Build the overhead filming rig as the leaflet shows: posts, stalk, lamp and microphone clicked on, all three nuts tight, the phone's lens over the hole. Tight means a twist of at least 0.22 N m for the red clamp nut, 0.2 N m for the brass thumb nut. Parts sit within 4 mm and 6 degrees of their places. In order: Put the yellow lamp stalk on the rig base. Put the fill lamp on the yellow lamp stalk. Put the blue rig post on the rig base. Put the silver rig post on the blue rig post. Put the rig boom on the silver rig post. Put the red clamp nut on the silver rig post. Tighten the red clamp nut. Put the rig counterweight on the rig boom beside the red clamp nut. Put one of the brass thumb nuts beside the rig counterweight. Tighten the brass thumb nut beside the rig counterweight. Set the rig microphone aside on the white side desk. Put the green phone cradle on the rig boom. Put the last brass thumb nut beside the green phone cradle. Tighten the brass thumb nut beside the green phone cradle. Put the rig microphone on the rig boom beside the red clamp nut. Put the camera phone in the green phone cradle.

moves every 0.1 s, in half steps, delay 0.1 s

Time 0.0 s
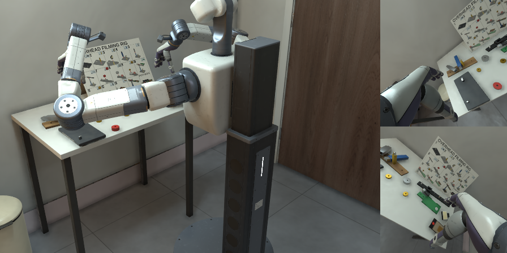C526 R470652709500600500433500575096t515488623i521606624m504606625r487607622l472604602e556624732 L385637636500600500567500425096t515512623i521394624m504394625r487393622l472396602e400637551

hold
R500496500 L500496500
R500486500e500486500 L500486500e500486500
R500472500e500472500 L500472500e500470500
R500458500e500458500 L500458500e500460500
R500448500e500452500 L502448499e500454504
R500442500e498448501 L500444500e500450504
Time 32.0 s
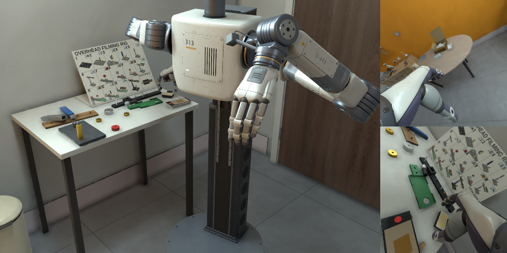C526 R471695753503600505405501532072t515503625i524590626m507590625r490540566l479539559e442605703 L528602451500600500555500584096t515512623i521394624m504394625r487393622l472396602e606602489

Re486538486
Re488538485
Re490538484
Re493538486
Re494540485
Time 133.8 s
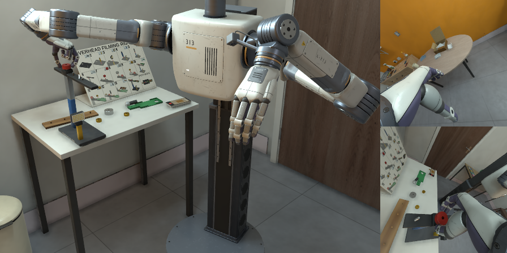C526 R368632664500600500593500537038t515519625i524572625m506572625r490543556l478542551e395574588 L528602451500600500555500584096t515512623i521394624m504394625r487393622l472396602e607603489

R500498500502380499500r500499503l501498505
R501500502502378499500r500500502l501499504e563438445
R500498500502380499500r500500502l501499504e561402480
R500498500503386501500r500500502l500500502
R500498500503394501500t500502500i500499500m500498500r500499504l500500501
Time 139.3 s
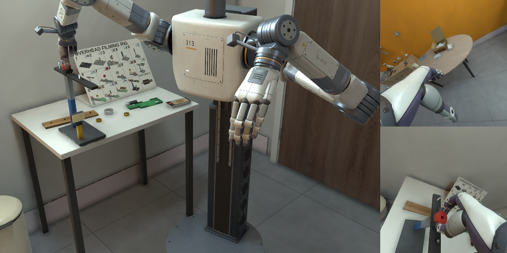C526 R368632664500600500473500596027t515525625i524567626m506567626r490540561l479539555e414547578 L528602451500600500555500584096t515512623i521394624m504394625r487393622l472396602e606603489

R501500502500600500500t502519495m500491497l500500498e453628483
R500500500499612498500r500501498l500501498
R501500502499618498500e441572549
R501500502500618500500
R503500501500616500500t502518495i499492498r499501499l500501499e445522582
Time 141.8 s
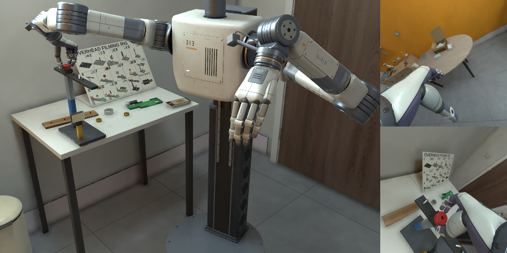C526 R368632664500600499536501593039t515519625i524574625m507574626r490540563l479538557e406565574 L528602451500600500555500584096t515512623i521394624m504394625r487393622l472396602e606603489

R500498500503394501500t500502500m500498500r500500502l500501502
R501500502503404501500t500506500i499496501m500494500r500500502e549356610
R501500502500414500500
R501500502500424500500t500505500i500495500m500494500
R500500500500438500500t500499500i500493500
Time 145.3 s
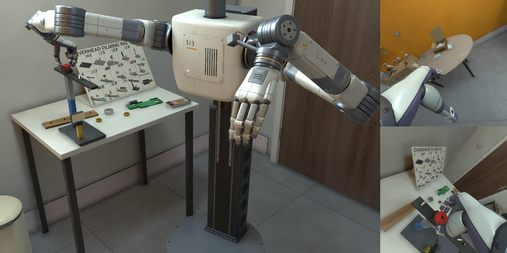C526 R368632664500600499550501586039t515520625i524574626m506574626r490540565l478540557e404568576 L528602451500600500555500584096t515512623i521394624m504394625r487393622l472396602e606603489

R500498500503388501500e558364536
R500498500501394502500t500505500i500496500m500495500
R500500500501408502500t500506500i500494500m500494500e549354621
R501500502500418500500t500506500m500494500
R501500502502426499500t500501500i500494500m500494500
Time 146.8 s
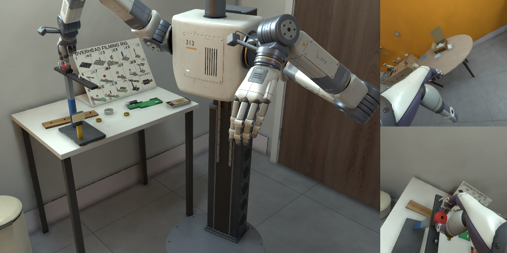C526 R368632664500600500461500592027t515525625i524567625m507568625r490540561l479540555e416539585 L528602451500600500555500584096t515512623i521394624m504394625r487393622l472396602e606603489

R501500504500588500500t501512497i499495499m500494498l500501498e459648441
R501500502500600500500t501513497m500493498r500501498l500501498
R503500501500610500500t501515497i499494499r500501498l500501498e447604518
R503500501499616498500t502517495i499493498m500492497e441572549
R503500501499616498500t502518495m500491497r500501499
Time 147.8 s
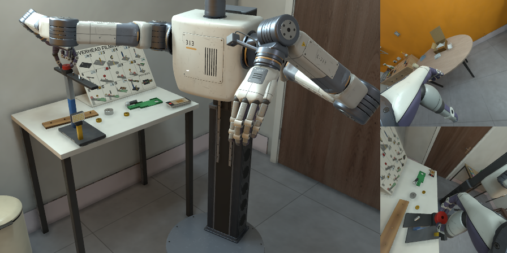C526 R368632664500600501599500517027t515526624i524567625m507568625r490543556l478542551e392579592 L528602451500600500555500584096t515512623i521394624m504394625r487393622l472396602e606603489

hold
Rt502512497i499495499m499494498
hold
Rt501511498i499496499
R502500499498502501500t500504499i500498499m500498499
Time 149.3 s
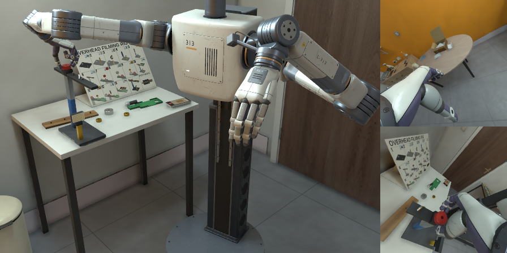C526 R368632664500600499572501569038t515520624i524573625m507573625r490541560l478540556e400572580 L528602451500600500555500584096t515512623i521394624m504394625r487393622l472396602e606603489

R501498502502380499500e563402479
R500498500503386501500r500500502
R499498498501394502500l500500502
R500498500501404502500t500505500i500496500m500495500l501499502
R501500502503414501500e549362644
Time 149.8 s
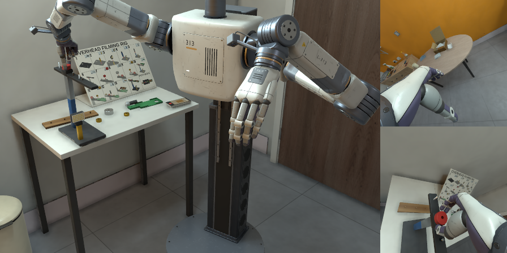C526 R368632663500600499481501598038t515520624i524573625m507573625r490541565l478540558e414545580 L528602451500600500555500584096t515512623i521394624m504394625r487393622l472396602e606603489

R501500504503424501500t500505500m500495500
R501500502502438499500t500499500i500496500m500499500
R499500498500464500500i500496500m500501500
R500502500500492500500t499500500
R499502498500506500500t500503500i499500500m500499500
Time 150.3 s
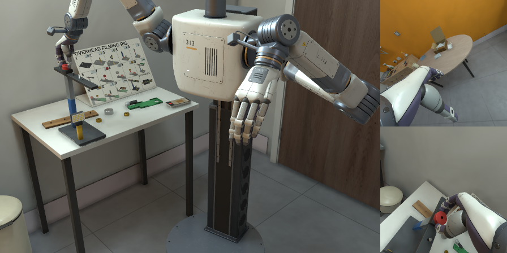C526 R368632664500600500429500571031t515522625i524567625m507569625r491540566l479539560e425520615 L529602452500600500555500584096t515512623i521394624m504394625r487393622l472396602e606603489

R499500498500514500500t500508499i499499500m500496499r500500499l500500499
R500500500500536500500t501512497i499497499m500494498r500500497l500500497
R501500502500556500500i499495499l501500497
R499500498502566499500t501512497i499494498m499495498r500500497
R499500498500574500500t501514497i499493498m499494498r499500497l501501497e451662339
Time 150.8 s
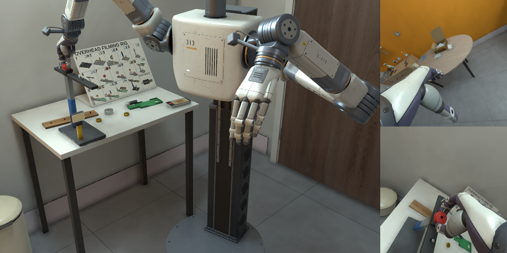C526 R368632664500600500447500585028t516524624i524567625m507567625r491540563l479539557e420529597 L529602452500600500555500584096t515512623i521394624m504394625r487393622l472396602e606603489

R500500500500578500500t501512498i499494499m499495499
R501500502500584500500t502511498i499495499r500500497e460652427
R501500502500594500500r500501497l500500498
R501500502500606500500t502513497i499494498m500494498l500500498e448608511
R501500502500616500500t502514496i499493498r500501498l500500498
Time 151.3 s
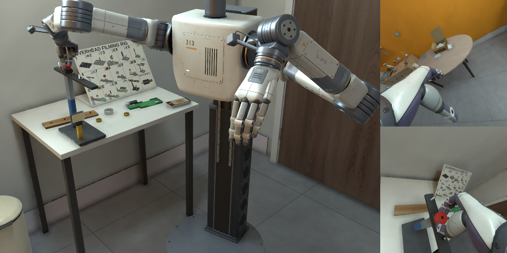C526 R368632664500600500514500599028t515524624i524567625m506568625r490540559l479540554e409567570 L528602451500600500555500584096t515512623i521394624m504394625r487393622l472396602e606603489

R501500502500616500500t502516496i499492498m500492497r500501498l500501498e439550567
R503500501498616501500
R503500501498618501500r499501499e447500594
R500500500498618501500r499501499l500501499e451490603
R500500500496608501500t502511498i499495499m500495499l500501500e463476597
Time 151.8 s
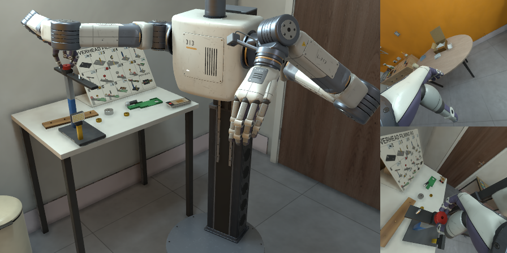C526 R368632664500600502591500542027t515525624i524567625m506567625r490542557l479541551e395581585 L528602451500600500555500584096t515512623i521394624m504394625r487393622l472396602e606603489

R503500501496570501500t501503500i500498500m500498500r501500500l500500501
R502500499496534501500t500499500i500501500m500501500l500499500e493480533
R499500498498512501500t500497500i500504500m500503500
R499500498498496501500t501497500i500505500m500504500e502478506
R500500500500454500500e514486467
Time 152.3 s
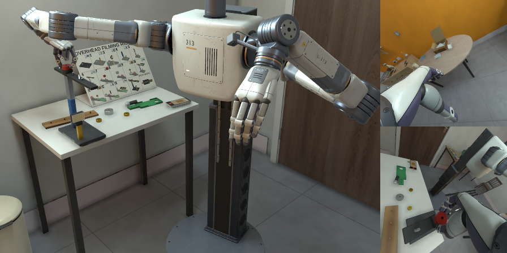C526 R368632664500600501599500489031t514522624i524568625m506569625r491542556l478541551e390577599 L528602451500600500555500584096t515512623i521394624m504394625r487393622l472396602e606603489

R500500500500410500500i500502500m500503500r499499502l501500501e529486429
R500500500500384500500i500501500r500497503l501499503
R499498498500378500500i500501500r499499506l501499506e553478406
R500498500502378499500i500501500r500499504
R500500500502380499500r500500503l500499503e564448430
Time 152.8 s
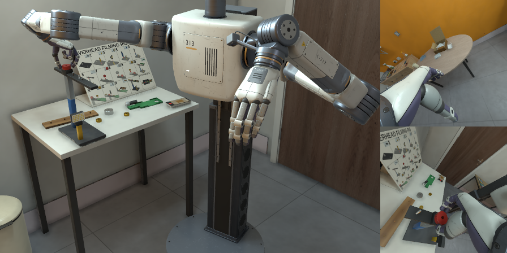C526 R368632664500600500582501557037t515520624i524572625m506573625r490540560l479540554e398573583 L528602451500600500555500584096t515512623i521394624m504394625r487393622l472396602e606603489

R501500502502378499500r500500502l500500502
R500498500502382499500r500500502l500500502e562392488
R500498500502386499500r500500502
R500500500500394500500t500503500i500498500m500497500r500500503l500500502
R501500502501404502500t500505500i500495500m500495500e548352619
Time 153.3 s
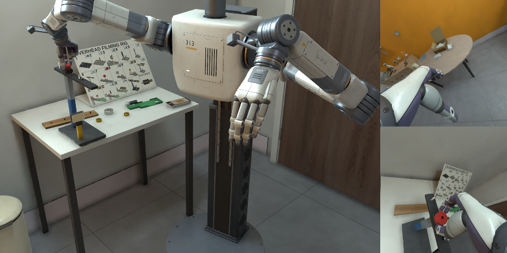C526 R368632664500600499496501600038t515520624i524573625m506573625r490540564l479539558e412552576 L528602451500600500555500584096t515512623i521394624m504394625r487393622l472396602e606603489

R501500502501416502500t500505500m500495500
R503500503502426499500t500502500i500495500m500495500
R500500500502440499500t500499500i500495500m500499500
R500502500501470502500t500503499i500499499m500499499
R499502498501496502500t500511498i499497499m500496498r500500498l501500499
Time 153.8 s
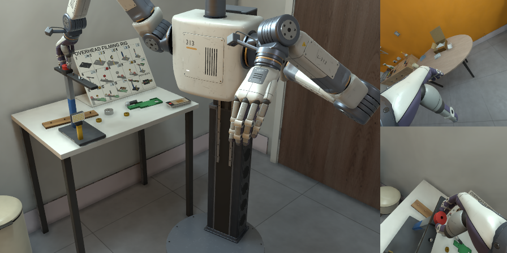C526 R368632664501600500432500573030t516522625i524568626m506568626r490540566l478539560e424521612 L528602451500600500555500584096t515512623i521394624m504394625r487393622l472396602e606603489

R499500496500506500500t500513497r500500497l501500497
R499498498500518500500t499513497i499496499m500495498
R501500502500542500500t500512497i499495499r500500497l501500497
R501500502500560500500m500494498r500500497l501500497
R499500498500568500500t501513497i499494499m500494498r500500497
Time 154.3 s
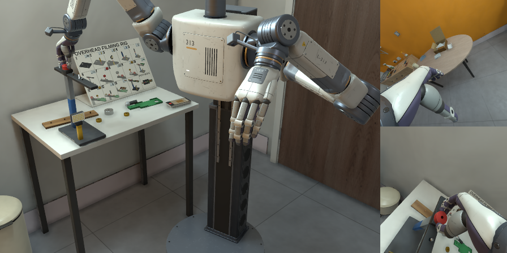C526 R368632664500600500440500580028t515524624i524568625m506568625r490540563l479539557e422525604 L528602452500600500555500584096t515512623i521394624m504394625r487393622l472396602e606603489

R500500500500574500500t501515496m500493498r500500497l500500498
R501500502500578500500t502512498i499495499m500494499r500500497l500500498
R501500502500584500500l500500498e460656432
R501500502500598500500m500493498r500501498l500501498e456630478
R501500502499610498500t502515496i499494498
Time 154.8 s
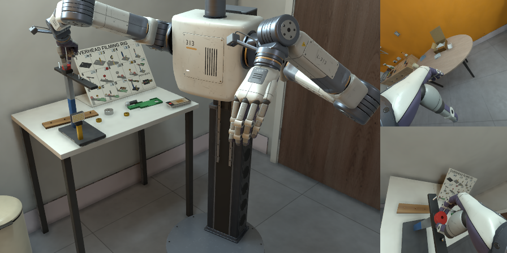C526 R368632664499600500500500600028t514524624i524567625m506568625r491540559l479539553e410562571 L528602451500600500555500584096t515512623i521394624m504394625r487393622l472396602e606603489

R501500502499618498500t503516496i499493498m499492497r499501499e439580548
R501500502499616498500t503517496m499491497r499501499l500501499e440548569
R503500501500618500500e442522585
R503500501498618501500r500501499e448500596
R501500502498618501500e455488602
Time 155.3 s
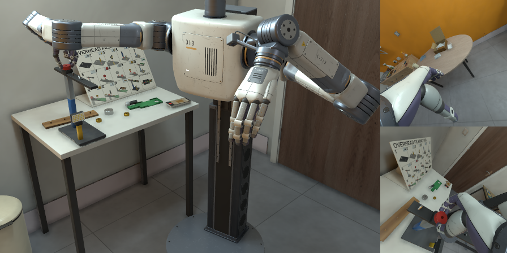C526 R368633664500600501583499556027t515525624i524567625m506568625r490541557l479541551e397580581 L528602451500600500555500584096t515512623i521394624m504394625r487393622l472396602e606603489

R501500502498598501500e467478589
R501500502498558501500r500502499l500501500
hold
hold
R502500499498500501500t502515496m500492497
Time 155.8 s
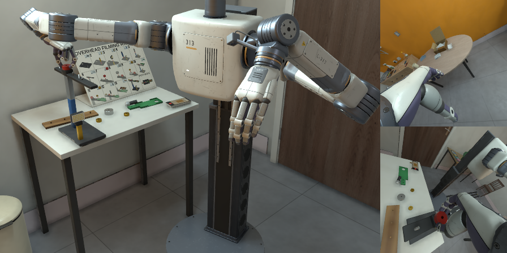C526 R368633664500600501600500493027t515525624i524567625m506567625r490543556l478542551e390578598 L528602451500600500555500584096t515512623i521394624m504394625r487393622l472396602e606603489

Rt502513497i499494499m500493498
R501500502498502501500t501506499i500498500m500497499
R500500500500506500500t500499500i500501500m500501500
R500500500500508500500t500497500i500503500m500503500e499490509
R500500500t500496500i500505500m500505500e501482508
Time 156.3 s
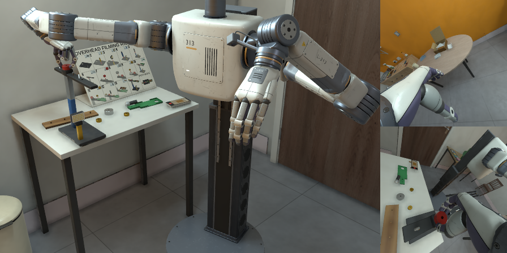C526 R368632664500600500600500491029t515524625i524568625m506568625r490543556l478542551e390578598 L528602451500600500555500584096t515512623i521394624m504394625r487393622l472396602e606603489

R500500500500468500500e509484479
R500500500500422500500m500503500r500499502l500499501
R499500498500390500500r500496504l501498505e538492411
R501498497500382500500r500499505l500499503e549480407
R499498498500380500500r500499503l501498506e559466410
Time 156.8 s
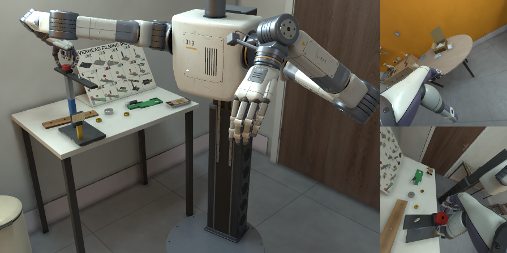C526 R368633664500600500595500531038t515520625i524573625m506573625r490542558l478541553e394575590 L528602451500600500555500584096t515512623i521394624m504394625r487393622l472396602e606603489

R501498502502378499500i500501500r500501505
R501498502502378499500e564436442
R500500500502380499500t500504500i500496500m500496500r500499504l500500502e562404473
R499498498503386501500t500506500i500495500m500495500
R500498500503392501500i500495500m500495500
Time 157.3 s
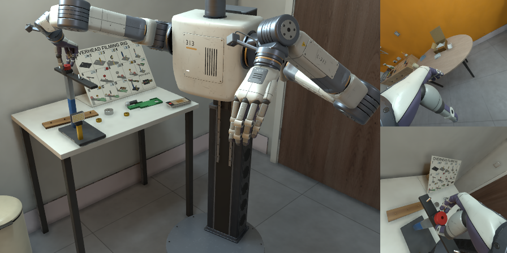C526 R368633664500600499522501598037t515520625i524573625m506573625r490541564l479539559e408561574 L528602451500600500555500584096t515512623i521394624m504394625r487393622l472396602e606603489

R501500502503416501500t500505500i500495500m500495500
Rt499500500i500495500m501500500
R501500502502494499500i500497500
R500502500502506499500t499509498i499498499m500497499
R500500500500526500500t500517496i499496499m499493498r500500498l500500498
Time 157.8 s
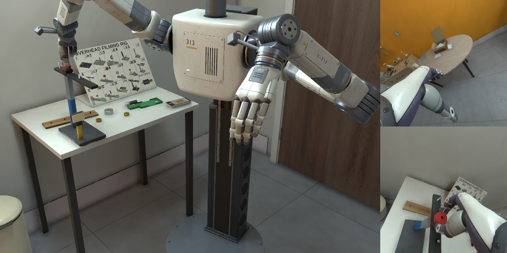C526 R368632664500600500467500594031t516522625i524566626m507569626r490540566l479539559e416539584 L529602452500600500555500584096t515512623i521394624m504394625r487393622l472396602e607603489

R503500501498558501500r500500497l501500497
R501500502500586500500i499494499e457644430
R501500502500604500500t501516496i499494498m500493498r500500497l501501497
R503500501500612500500t501518495i499493497m500492497r500500497e444612506
R503500501500612500500i499492498l500500498e444576538
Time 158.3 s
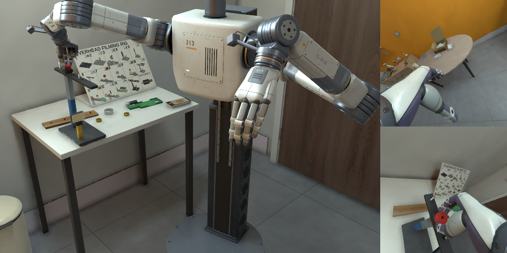C526 R368633664500600500519500598027t515525624i524566626m506568625r490540562l479539556e408564572 L528602451500600500555500584096t515512623i521394624m504394625r487393622l472396602e606603489

R503500501499614498500t502518495r500500497l500500498
R503500501500614500500l500500498e441534582
R502500499498612501500e448514590
R502500499498612501500r499501498l500501498e458492594
R502500499498598501500t502511498i499495499m500495499r500501499l500500499
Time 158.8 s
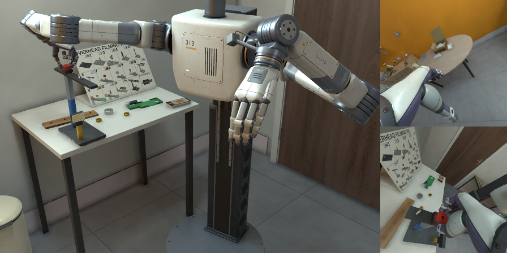C526 R368633664500600501592500539027t515525624i524566625m506568625r491540558l479540553e395577587 L528602451500600500555500584096t515512623i521394624m504394625r487393622l472396602e606603489

R502500499498562501500t500502500i500499500m500499500r500500501l500500501
R502498499498526501500t500498500i500502500m500502500
R501500497498510501500t500497500i500504500m500504500
R501500497500488500500t501495500i500508500m500505500r500500501l500500501e504494492
R500500500500444500500m500504500r500500502l500500502
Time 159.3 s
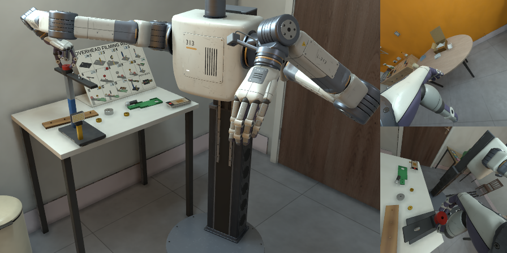C526 R368632664500600500600500491032t515522625i525568626m506570625r491540559l479540553e390577599 L528602451500600500555500584096t515512623i521394624m504394625r487393622l472396602e606603489

R500500500500402500500i499504500e533488422
R499500498500384500500t500501500i499500500r500500502
R499498498500382500500t500501500r500500502l500500502e555474407
R500498500500382500500
R501498502500380500500r500500502e563444434
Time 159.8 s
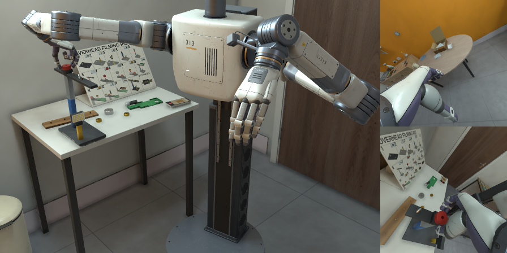C526 R368633664500600500579500561039t515520625i524574626m506574625r491540562l478540556e398573582 L528602451500600500555500584096t515512623i521394624m504394625r487393622l472396602e606603489

R501500502502378499500r500500502l500500502e565416457
R500500500503382501500
R499498498503390501500r500500502e555360539
R500498500503398501500t500506500i500494500m500495500r499500502l501499502e551348586
R500500500501408502500e548352625
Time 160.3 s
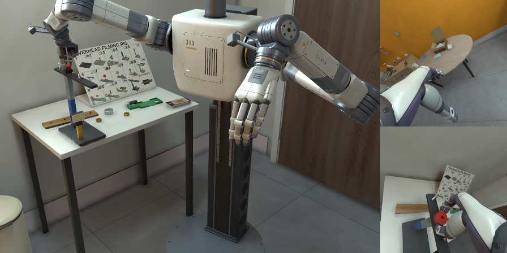C526 R368633664500600499491501600039t515520625i524573626m506574625r491540564l478540558e412550577 L528602451500600500555500584096t515512623i521394624m504394625r487393622l472396602e606603489

R501500504500420500500i500494500m500495500
R501500504502428499500t500501500i500498500m500494500
R500500500502446499500m500494500
R500502500501476502500t499502499i500498499m500499499
R499502498500498500500t498510498i500495499m500498499r500501499l500500499
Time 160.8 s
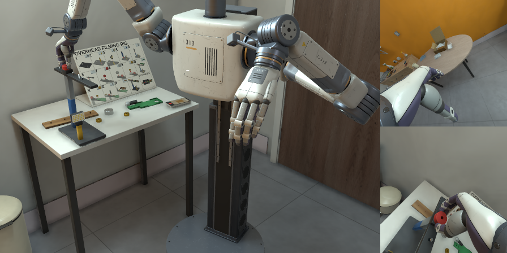C526 R368632664500600500431500572030t517522625i524568626m506567626r490540566l479539560e425521613 L528602451500600500555500584096t515512623i521394624m504394625r487393622l472396602e606603489

Rt498517496i499492498m500496498r500500497l500500497
R499500498t499521495i499491498m500493497l501500497
Rt500519495m500492497r500500497
Rt501518495i499491498m500491497r500500497l501501497
hold
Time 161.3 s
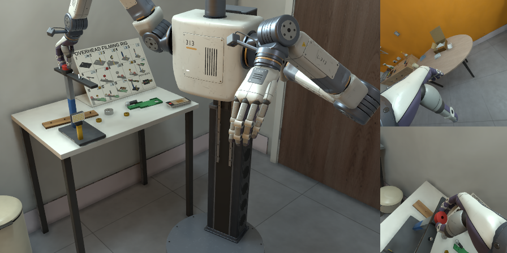C526 R368633664500600500430500572027t516525625i524566625m506567625r490540563l479539557e425521614 L528602451500600500555500584096t515512623i521394624m504394625r487393622l472396602e606603489

Rr500500497
R501500502500516500500t501523493i498489496m499489496r500501497l500500498
R501500502500540500500i498488496l500500498
R500500500502560499500t501524493r500501497l500500498
R499498498502568499500l500501498e449642316
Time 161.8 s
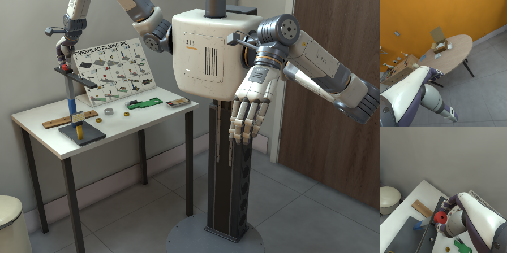C526 R368633664500600500439501579026t516525624i524566625m506566625r490540559l479540553e422524605 L529602452500600500555500584096t515512623i521394624m504394625r487393622l472396602e606603489

R500500500500572500500
R501500502500574500500e461656393
R503500503500578500500t504524493r500502499l500501499
R503500501500578500500e467616468
R503500501500578500500
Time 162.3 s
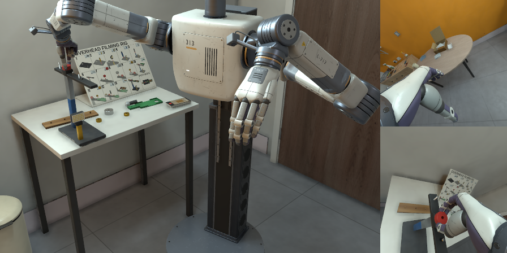C526 R368633664500600500496500600026t514525624i524565625m506567625r490541557l478541551e411561571 L528602451500600500555500584096t515512623i521394624m504394625r487393622l472396602e606603489

R503498501500578500500e464564518
R503498501500578500500
R503500501500578500500
R502500499500578500500e460526549
R502498499498578501500
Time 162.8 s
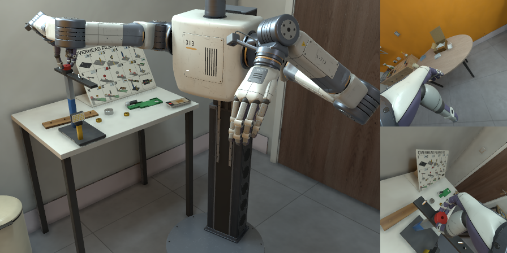C526 R368633664500600501560499580026t515525624i524565625m506567625r490543556l478542551e402578575 L528602451500600500555500584096t515512623i521394624m504394625r487393622l472396602e606603489

R502498499498578501500
R502498499498578501500t504524493e466500564
R502498499500578500500e471484566
R502498499500578500500
R502498499500570500500e480482561
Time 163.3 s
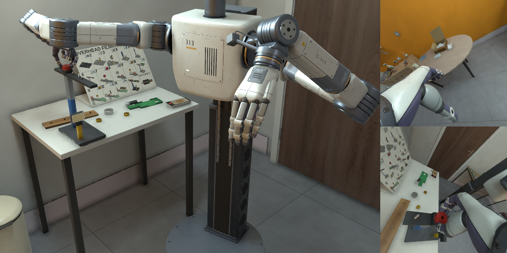C526 R368633664500600500597500525026t515525625i524566625m506567625r490543556l478542551e393580590 L528602451500600500555500584096t515512623i521394624m504394625r487393622l472396602e606603489

R502498499498544501500
hold
Rt506524493
hold
Rt506523493
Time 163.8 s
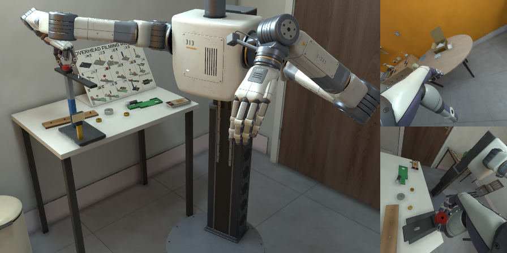C526 R368633664500600500600500493026t515525625i524565625m506567625r490543556l478542551e390577598 L528602451500600500555500584096t515512623i521394624m504394625r487393622l472396602e606603489

R500498500500502500500t502511498i499495499m500495498
R500498500500506500500t499500500i500501500m500501500
R500498500500508500500t499498500i500502500m500502500e499492509
R500500500500508500500t500496500i500504500m500504500e501486508
R500500500500478500500t501495500i500507500m500506500r500499502l500499502e509484484
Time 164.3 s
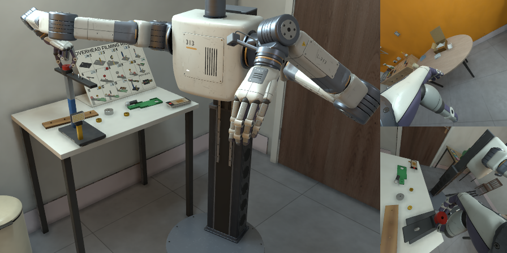C526 R368633664500600500600500490030t514523625i525567625m506569626r490543556l478542551e390577599 L528602451500600500555500584096t515512623i521394624m504394625r487393622l472396602e606603489

R500500500500432500500i499506500m500505500r500499504l500499503
R499500498500396500500t500499500m500502500r500497505l501498506e536490414
R500498496502384499500t500504500i499498500m500498500r500499506l501498506
R501498497502382499500t500508500i500495500m500494500r500499506l501499506e556472409
R500498500502380499500i500495500
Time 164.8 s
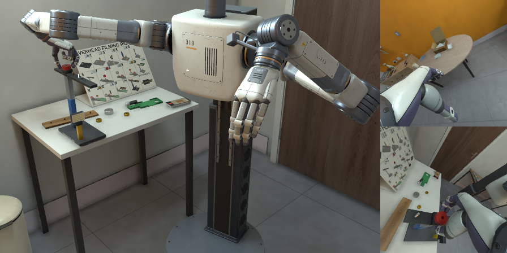C526 R368633664500600499589501546038t515520625i524573625m506574626r490540561l479540556e396574586 L528602451500600500555500584096t515512623i521394624m504394625r487393622l472396602e606603489

R501498502500412500500t500506500i500495500m500494500e547460449
Rt499500500i500495500m500499500
R501500502t500511497i500495499m500495498l500500499
Rt502529490i498488496m500488495r500501498l500500498
Rt504543481i497481493m499482492r500500497l500500497
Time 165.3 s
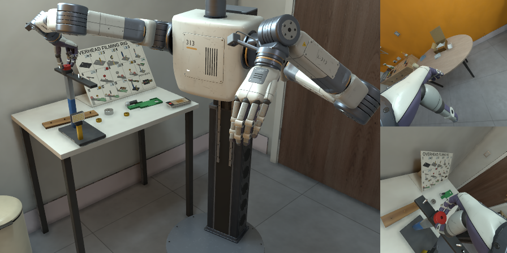C526 R368632664500600499548500588029t516523625i524568626m506568626r490540566l479539560e404567575 L528602451500600500555500584096t515512623i521394624m504394625r487393622l472396602e606603489

Rt505545478i497479492m499480491
Ri497478492r500500497l501501497
R501500502500504500500t505536485i498482494m500483493r500500497
R501500502500514500500m500484493l501501498
R501500502500526500500t506540482i498480493m500482492r500500497l500500498
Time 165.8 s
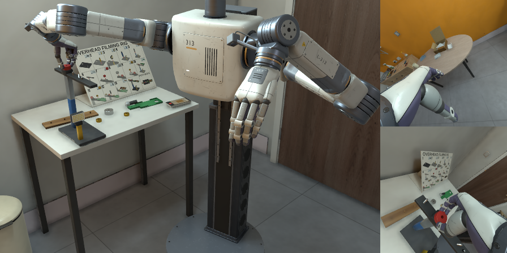C526 R368633663500600500548500587025t515527624i523568625m505567625r490540561l479540556e404568575 L528602451500600500555500584096t515512623i521394624m504394625r487393622l472396602e606603489

R501500502500532500500t507543479i497478492m500480491l500500498
R501500502500534500500r500501497l500500498e484512519
R503500501500534500500t508543479l500501498
R503500501500534500500
R503500501500534500500t509543479r499501499l500501498
